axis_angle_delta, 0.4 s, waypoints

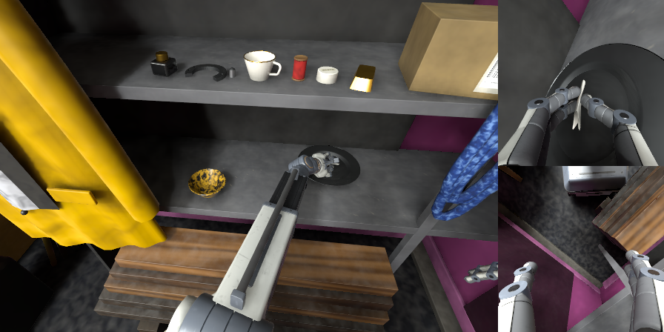R 572 -128 849, 0 0 -100, 0 100 0, 126, tips 0 -75 146, 12 74 147, -12 74 147. L 756 455 728, 88 5 -48, -32 -67 -66, 0, tips 0 7 145, 12 -9 147, -12 -9 147. Camera 14 66 1415, 46 58 -67, 78 -63 0

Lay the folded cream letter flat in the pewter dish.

right position: 0.0 0.0 0.0; rotation: 0.43 -0.90 0.04 0.1
left position: -0.1 -0.3 -0.6; thumb: 0.0 -0.2 0.0; index: 0.0 -0.3 -0.1; middle: 0.0 -0.3 -0.1
